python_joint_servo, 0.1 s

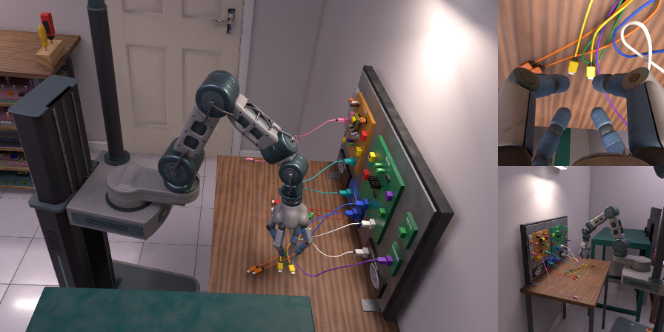R joints -5 8 14 120 12 38 14, 579 -61 107, 11 -17 -98, 90 -40 17, 46, tips 0 -33 158, 33 0 157, 0 32 157, -33 0 157. Torso joints 581. Base. Camera 528 -918 1068, -9 78 -62, 98 18 9
arm.servo_j([-0.085, 0.136, 0.249, 2.102, 0.207, 0.664, 0.241])
arm.gripper.move(0.046)
arm.move_thumb(0.000, -0.033, 0.158)
arm.move_index(0.033, 0.000, 0.157)
arm.move_middle(0.000, 0.032, 0.157)
arm.move_ring(-0.033, 0.000, 0.157)
torso.move(0.581)
base.move(0.000, 0.000, 0.000)

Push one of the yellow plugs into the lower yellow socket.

arm.servo_j([-0.083, 0.159, 0.350, 2.087, 0.205, 0.634, 0.335])
arm.move_thumb(0.000, -0.033, 0.157)
arm.move_index(0.034, 0.000, 0.157)
